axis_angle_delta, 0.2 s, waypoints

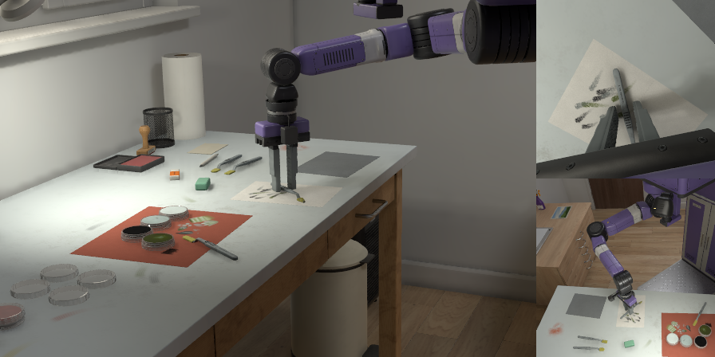R 750 256 797, 0 0 -100, 9 -100 0, 26. Camera -1026 908 1342, 91 -32 -27, -34 -94 -3

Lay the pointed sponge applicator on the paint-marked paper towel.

position: -0.1 0.0 1.5; gripper: 3.2
